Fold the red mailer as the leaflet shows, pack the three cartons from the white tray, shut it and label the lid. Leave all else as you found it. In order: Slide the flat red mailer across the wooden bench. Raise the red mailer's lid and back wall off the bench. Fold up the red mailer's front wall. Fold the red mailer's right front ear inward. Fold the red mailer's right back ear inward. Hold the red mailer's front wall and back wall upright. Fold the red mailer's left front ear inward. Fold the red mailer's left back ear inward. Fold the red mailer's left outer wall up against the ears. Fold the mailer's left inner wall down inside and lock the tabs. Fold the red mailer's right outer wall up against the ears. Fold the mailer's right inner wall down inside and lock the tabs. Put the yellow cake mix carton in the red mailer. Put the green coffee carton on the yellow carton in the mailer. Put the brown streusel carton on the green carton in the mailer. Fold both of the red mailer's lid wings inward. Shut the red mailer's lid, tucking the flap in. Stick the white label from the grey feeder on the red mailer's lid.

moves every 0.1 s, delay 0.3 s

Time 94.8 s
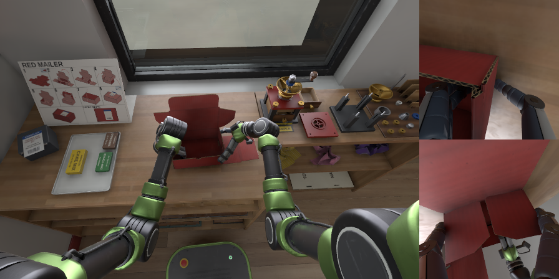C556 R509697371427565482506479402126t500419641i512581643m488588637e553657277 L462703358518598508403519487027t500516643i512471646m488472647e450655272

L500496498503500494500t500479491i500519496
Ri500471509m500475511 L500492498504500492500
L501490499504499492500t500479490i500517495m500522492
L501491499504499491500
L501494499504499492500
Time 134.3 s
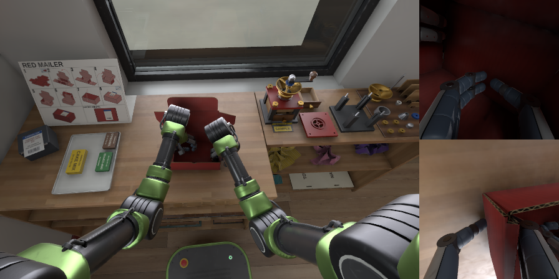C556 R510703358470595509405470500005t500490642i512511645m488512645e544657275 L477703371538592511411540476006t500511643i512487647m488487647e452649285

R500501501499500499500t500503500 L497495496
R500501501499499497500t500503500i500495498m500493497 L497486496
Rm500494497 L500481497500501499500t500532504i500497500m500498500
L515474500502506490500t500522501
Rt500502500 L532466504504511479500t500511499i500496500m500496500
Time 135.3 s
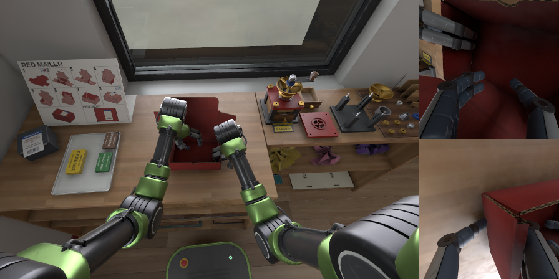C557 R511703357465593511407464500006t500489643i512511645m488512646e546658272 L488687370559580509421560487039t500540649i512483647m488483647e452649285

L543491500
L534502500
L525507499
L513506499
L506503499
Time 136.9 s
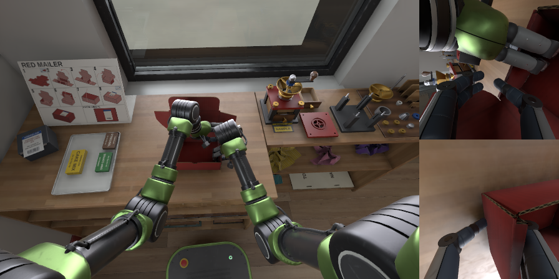C556 R511703358464593511407464499005t500489644i512511645m488512646e546658272 L513681372578560518442580487014t500515645i512483647m488483647e455650283

L499510500t500510504
L499510500t500513505
L499510500t500516506
Lt500520506
Lt500523507
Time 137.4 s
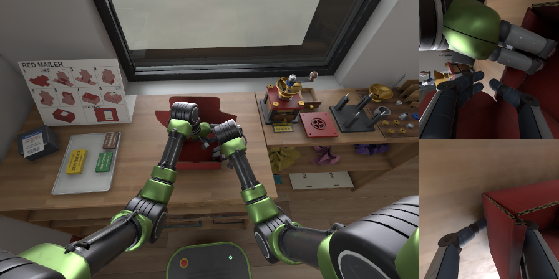C556 R511703358464593511407464499005t500489644i512511645m488512646e546658273 L512683372578560518442580486007t500507641i512483647m488483647e455650283

Lt500526507
Lt500528507
Lt500530508
Lt500532507
Lt500533507
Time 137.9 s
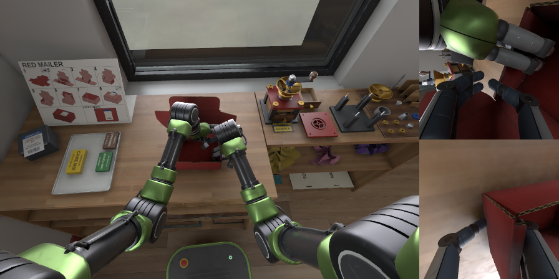C556 R511703358464593511407464499005t500489644i512511645m488512646e546658273 L512683373578560518442580487008t500508642i512483647m488483647e455650283

Lt500535507
Lt500535506
Lt500536506
Lt500536505
Lt500537505
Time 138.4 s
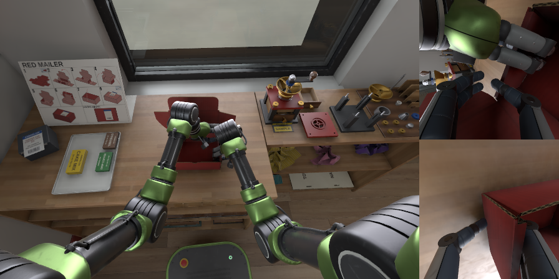C556 R511703359465593511407464499005t500489643i512511646m488512646e546658273 L512682373578560519442580487012t500512643i512483647m488483647e455650284

L500515500t500537505
L500517499t500537505
Ri500492496 L500518499
L500520499
L500521499
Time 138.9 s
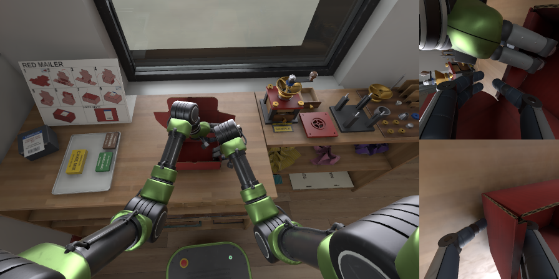C556 R511703359465593511406465499005t500489643i512511646m488512646e546658273 L512682373578560519442580487014t500514644i512483647m488483647e455650284

L500521499
hold
hold
hold
R499500500i500494498m500492497
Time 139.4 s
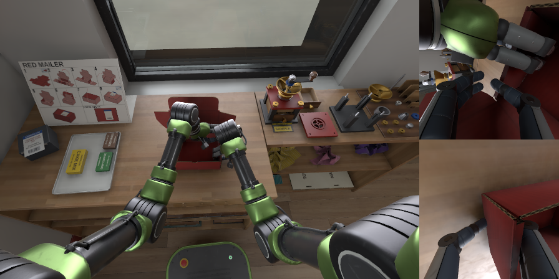C556 R511703359465593511407464499005t500489644i512511645m488512646e546658274 L512683373578560519442580487010t500510643i512483647m488483647e455650284

R499499500t500501500i500498499m500497499 L501517499
R498498500t500499500i500501500m500501500 L501516500
R498498500t500498500i500502500m500502500 L501515500
R497498500t500498500i500504500m500504500 L500513500
Rt500497499i500505500m500505500 L500512500
Rt500494500i500507500m500506500 L501510499
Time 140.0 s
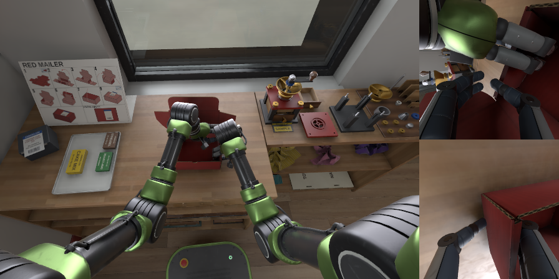C556 R511703359465593511407464500008t500487644i512512645m488513646e545658274 L512683373578560519442580487010t500510643i512483647m488483647e455650284

Rt500493501i500506501 L501508499
R500500501m500504501 L501505499
L501502499
L501497499
R500499500t500495501i500502500m500502500 L500492498
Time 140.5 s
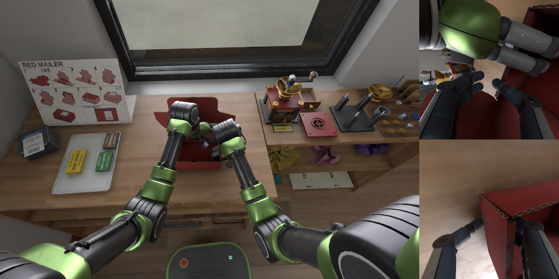C556 R510702358464593511407464499022t500480644i512519646m488519646e545658273 L512682373578560519442580487015t500515645i512483647m488483647e455650284

R500492500 L494485498t500528502
R500482500501500500500t500495501m500501500 L486481497500500501500t500527500i500496500m500496500
R500469500504499501500t500498501 L475484496499501504500t500518499
R500459500507497501500t500501500 L464491493499502507500t500508498
R502451501510496501500t500502500 L450496487500502509500t500487499
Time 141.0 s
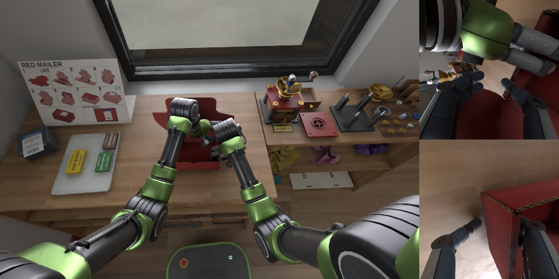C557 R510701357464593511407464500029t500476645i512522646m488522647e545657272 L511676372578560518442580486037t500537649i512483647m488483647e454649283

R504448504511495501500t500501500 L438499481501502510500t500476498
R512452508512487500500t500504499i500497500m500497499 L428501477504502510500t500477498
R520458512513478498500t500501500i500501500m500499500 L424502476506502509500t500500498i500485500m500485500
R526462514514471496500t500504499i500498500m500497500 L425503480506502511500t500516499i500477500m500477500
R528464514515468495500t500500501i500500501m500500501 L428502485505502513500t500520499i500477499m500477499
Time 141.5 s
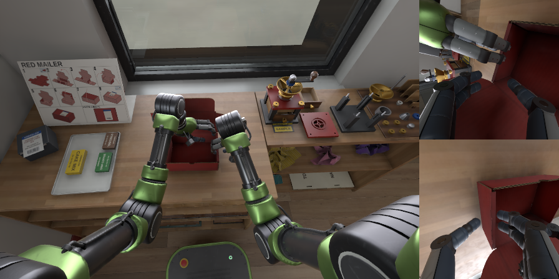C557 R511679359462590521408464487028t500477646i512522646m488522647e546658272 L489674366570569517432572489033t500529647i512479647m488479647e449652278

R529464514516468494500t500499500 L431502490504501516500
R529464514516468494500t500499500m500501500 L432502492502501517500
R529464514516468494500 L432503493499501517500t500502500i500497500
R529464514515468495500i500500499 L432503494497502517500m500499500
R529464514515468495500 L432504495494501516500
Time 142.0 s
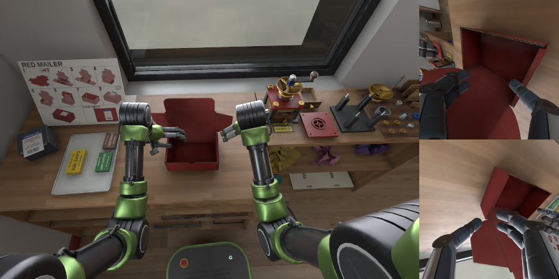C557 R522665365458588521420475445026t500478646i512521647m488521647e549657273 L460675361558579521420560495075t500547645i512455646m488455647e442655270

R528466513514470495500 L432504495492500514500
R519476509511479496500 L432504495491499512500
R510488504 L432505495492499511500
L432506495494500511500
L432507494496501511500
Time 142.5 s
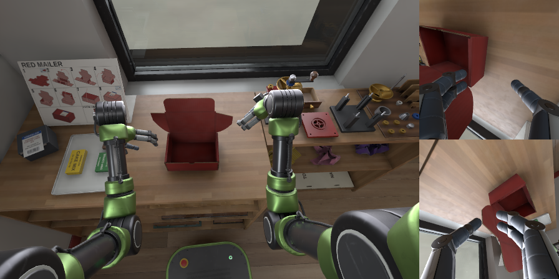C557 R534649372455587520454496411026t500478645i512521646m488521647e553656279 L429677358539591514409540493078t500548645i512453646m488453646e437654274

L432508494497501511500
L433508495497501511500
L433508495497501512500
L433509495497501512500
L433510495498501512500
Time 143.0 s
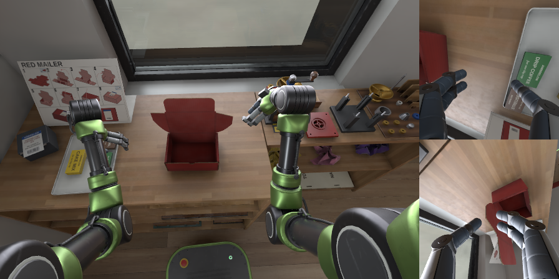C557 R536648372455587520459500409026t500478645i512521646m488521647e553656280 L399680356525597506404525491078t500548645i512453646m488453646e429651278

L433511495498501511500
L433512496498501511500
L437511496498501511500
L456508497
hold
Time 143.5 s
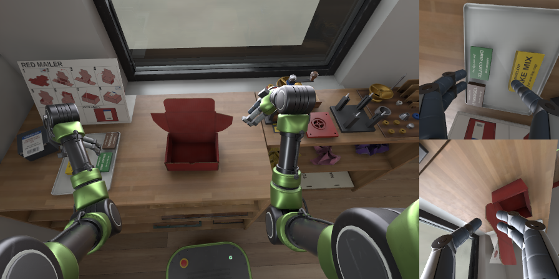C557 R536648372455587520459500409026t500478645i512521646m488521647e553656280 L369685354509600502401509492078t500548645i512453646m488453646e421648281

L495500500500500502500
hold
hold
L501499499
hold
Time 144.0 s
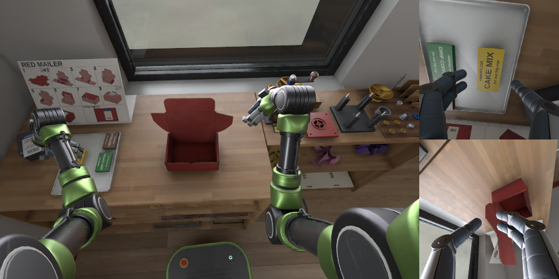C557 R536648372455587520459500409026t500478645i512521646m488521647e553656280 L355687353501600500400501492078t500548645i512453646m488453646e418646283

R501500498
hold
hold
hold
L500515500t500497500i500503500m500503500
L500530500t500496500
